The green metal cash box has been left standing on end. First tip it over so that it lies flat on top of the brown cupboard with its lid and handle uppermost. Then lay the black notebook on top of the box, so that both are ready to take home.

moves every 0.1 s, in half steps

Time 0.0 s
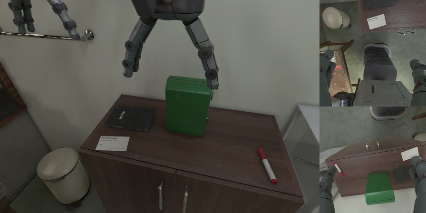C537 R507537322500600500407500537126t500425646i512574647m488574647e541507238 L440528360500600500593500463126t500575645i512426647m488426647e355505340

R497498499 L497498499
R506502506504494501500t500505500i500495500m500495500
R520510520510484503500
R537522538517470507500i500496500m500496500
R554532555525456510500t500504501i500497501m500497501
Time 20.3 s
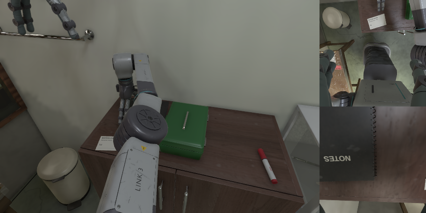C537 R467632416500600501484501401126t500398626i512601629m488602629e492576324 L439528360500600500593500463126t500575645i512426647m488426647e354505340

R545510484496502501500
R555514482496502501500
R555518480496502501500
R550526480496502501500
R537530484
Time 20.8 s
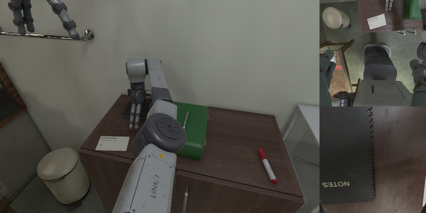C537 R479636413499600498482498402126t500398626i512601630m488602629e502581322 L439528360500600500593500463126t500575645i512426647m488426647e354505340

R520526491
R506518494
R501506496
hold
hold
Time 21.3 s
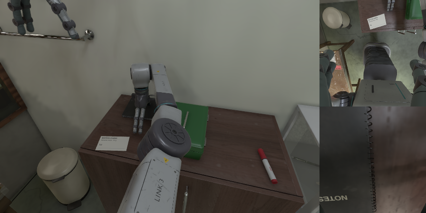C537 R482642412499600497482497402126t500398625i512601630m488602629e504583321 L439528360500600500593500463126t500575645i512426647m488426647e354505340

hold
hold
R495498485
R490498474
R488498466
R486498462
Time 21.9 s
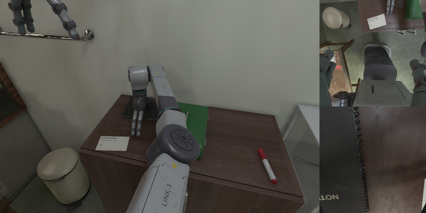C537 R480642407499600498482498402126t500397625i512601630m488602629e509587319 L439528360500600500593500463126t500575645i512426647m488426647e354505340

R484498461
R484498461
R484498463t500501501
R484498463
R486498467t500502501e506518494
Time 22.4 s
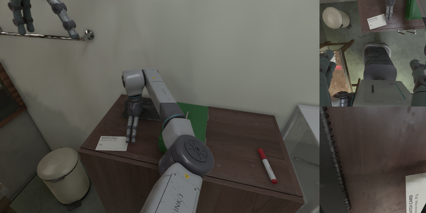C537 R476642398499600498482498402126t500397625i512601630m488602629e517592315 L439528360500600500593500463126t500575645i512426647m488426647e354505340

R488496472
R494490483
R498482494497500499500
R499474504
R500470513500500500500t500499500
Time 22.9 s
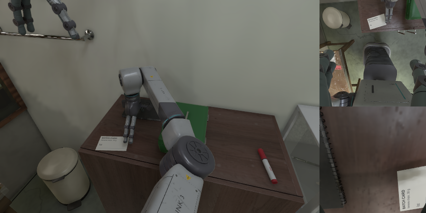C537 R475638397500600497481497402126t500399626i512601630m488602629e518592314 L439528360500600500593500463126t500575645i512426647m488426647e354505340

R505474532
R507482549503500501500
R505486560504500499500
R506488557506500498500
R506486551
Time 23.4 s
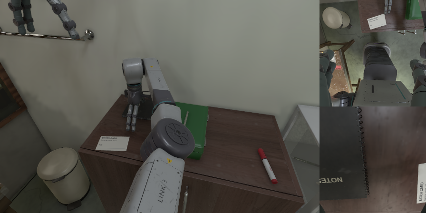C537 R476635410500600499481499402126t500398626i512601630m488602629e506583320 L439528361500600500593500463126t500575645i512426647m488426647e354505340

R505490537
R502492518
R501496504504500499500
hold
hold
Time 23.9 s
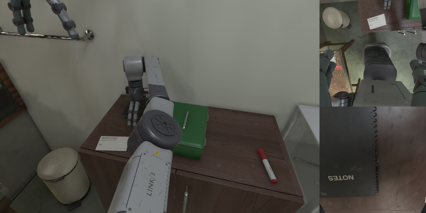C537 R477634415501600500482500402126t500398626i512601630m488602629e499578322 L439528360500600500593500463126t500575645i512426647m488426647e354505340

hold
R500496494
R498496501502506506500
R495498510505516513500
R493498522509526520500
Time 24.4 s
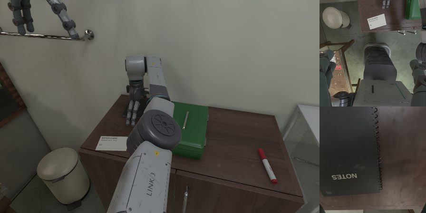C537 R476634417495600503474501403126t500398626i512601630m488602629e499578322 L439528360500600500593500463126t500575645i512426647m488426647e354505340

R490498531514536527500
R490498536515542531500
R488500538516544532500
R486500539516544532500
R486500537516544532500
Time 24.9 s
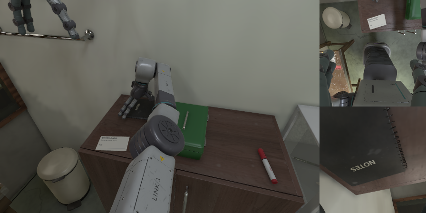C537 R472635427474595520443501418126t500398626i512601630m488602629e500582322 L439528360500600500593500463126t500575645i512426647m488426647e354505340

R485502535516542532500
R486508537518542532500
R488514530514534527500
R494522519508522516500
R496526508505510507500
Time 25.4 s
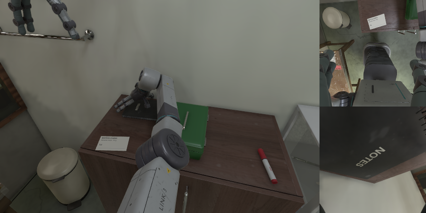C537 R469639438462583541420493441126t500398626i512601630m488602629e503591320 L439528360500600500593500463126t500575645i512426647m488426647e354505340

R498522501
R501510497
R501500496
R500496494
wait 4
R501496491
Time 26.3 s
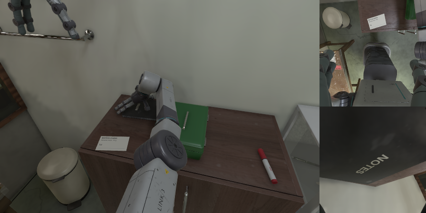C537 R469642438462583542420493441126t500398626i512601630m488602629e502592319 L439528360500600500593500463126t500575645i512426647m488426647e354505340

R503498490
hold
hold
hold
R497496486
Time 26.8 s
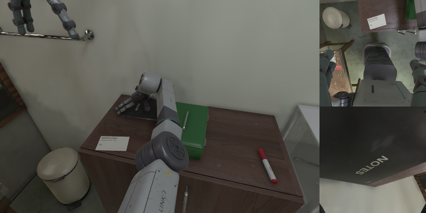C537 R469642437462583542420493441126t500398626i512601630m488602629e503592319 L439528360500600500593500463126t500575645i512426647m488426647e354505340

R493496475t500500499
R490498465
R488496460
R487496458e526536478
R484496457
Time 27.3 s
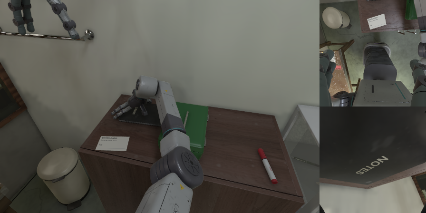C537 R466642429462583542419493441126t500399626i512601630m488602629e512601314 L439528360500600500593500463126t500575645i512426647m488426647e354505340

R485498459
R488498460
R490498465
R490494472t500498499
R495486485
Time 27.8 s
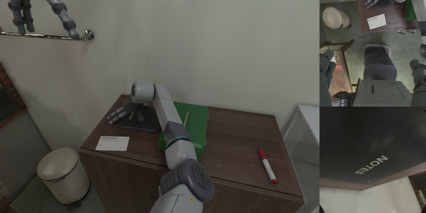C537 R463642421462583542419493441126t500398625i512601630m488602629e518606309 L439528360500600500593500463126t500575645i512426647m488426647e354505340

R501474497497496499500
R513464500494484489500
R521462494490470478500t500501500
R528472488487460471500
R531486485484456468500
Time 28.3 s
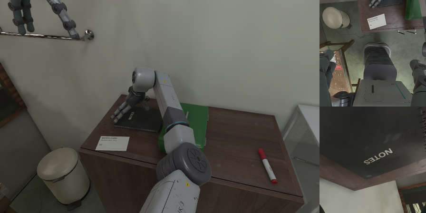C537 R468635419469591527434500425126t500399626i512601630m488602629e516597314 L439528360500600500593500463126t500575645i512426647m488426647e354505340

R529494481483454466500
R531492480483454466500
R531494480483454466500
R529494481483456466500
R525494480487462471500
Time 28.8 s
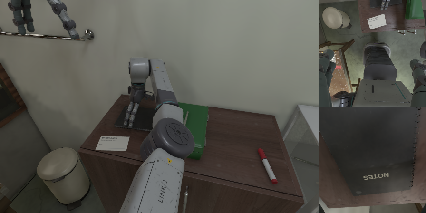C537 R476635415492600504471501404126t500399626i512601630m488602629e506583320 L439528360500600500593500463126t500575645i512426647m488426647e354505340

R520494484490470478500
R513496489493482488500
R504496494498494494500
hold
hold
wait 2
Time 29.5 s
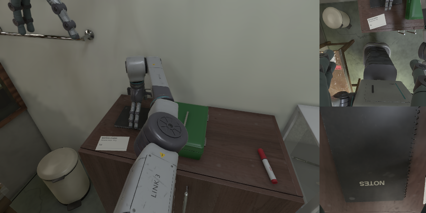C537 R479635413500600500481500402126t500399626i512601630m488602629e502580322 L439528360500600500593500463126t500575645i512426647m488426647e354505340

R499500496
hold
hold
hold
R500512494t500502503i500497502m500497502
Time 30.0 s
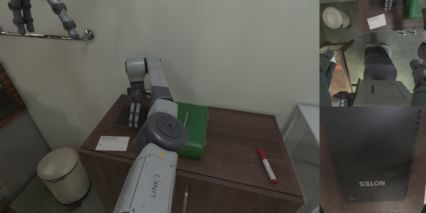C537 R478635413500600500481500402126t500399626i512601630m488602629e502580322 L439528360500600500593500463126t500575645i512426647m488426647e354505340

R500528494502500499500t500505505i500495504m500494504
R501530496i500495503m500495503
R501522497t500503502i500497502m500498501
R501510496t500508505i500493504m500494504
Rt500502502i500499500m500499501
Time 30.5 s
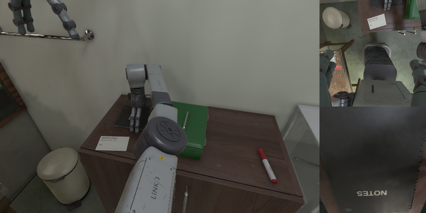C537 R478642413500600500481500402126t500407632i512593634m488595634e502583321 L439528360500600500593500463126t500575645i512426647m488426647e354505340

Rt500506504i500496502m500495503
Rt500497498i500503498m500501499
hold
hold
Rt500505504i500493504m500495503
Rt500511509i500488508m500489508
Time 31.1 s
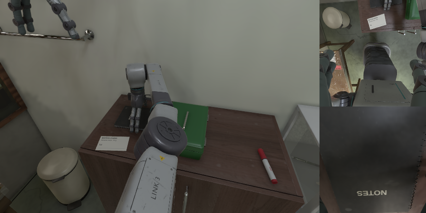C537 R478642413500600500481500402126t500406632i512594634m488594634e502583321 L439528360500600500593500463126t500575645i512426647m488426647e354505340

Ri500488508m500489508
Rt500511508i500489508m500490507
Rt500513507i500500499m500497501
Rt500507503i500495502m500493503
Rt500518507i500485506m500483507
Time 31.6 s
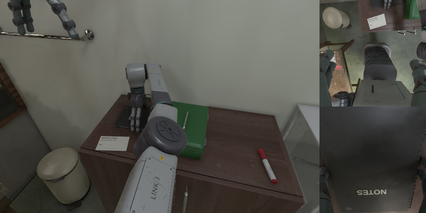C537 R478641413500600500481500402126t500417641i512587639m488586639e502583321 L439528360500600500593500463126t500575645i512426647m488426647e354505340

Rt500530509i500473510m500471510
Rt500534510i500471510m500469511
R501500496m500470510
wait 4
R501494496
R501484496
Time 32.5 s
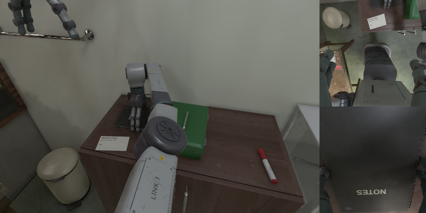C537 R478641413500600500481500402126t500417641i512584640m488584641e502583321 L439528360500600500593500463126t500575645i512426647m488426647e354505340

R501464496500498500500
R501438496500496500500
R502414493500494500500
R505398492500490500500
R515398488499482498500
